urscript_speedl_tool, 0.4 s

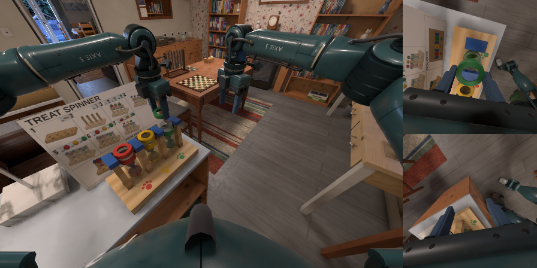R 103 263 452, -1 100 0, 51 0 -86, 66. L -144 260 399, 1 100 6, 77 3 -63, 52. Base. Camera 1345, 0 67 74, 100 0 0

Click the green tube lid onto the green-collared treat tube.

speedl(in_tool([0.000, 0.000, 0.000, 0.00, 0.00, 0.00]), a=5) # right
rq_move(101) # right
speedl(in_tool([-0.001, 0.020, 0.064, 0.30, 0.27, -0.02]), a=5) # left
rq_move(156) # left
set_base([0.000, 0.000, 0.000])
